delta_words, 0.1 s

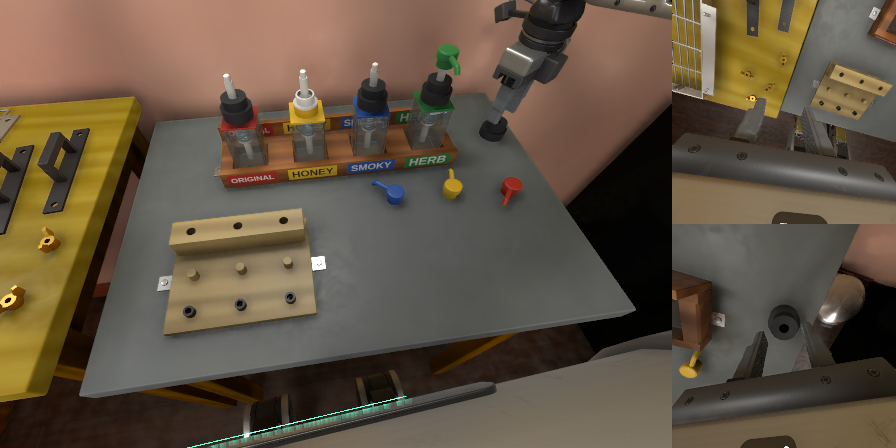R 311 355 493, 0 100 0, 79 0 62, 45. L -356 139 173, 0 100 0, 97 0 22, 45. Base. Head -11 56. Camera 1211, 0 83 56, 100 0 0

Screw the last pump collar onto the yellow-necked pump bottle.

R down 7 tipaway 0 L right 0
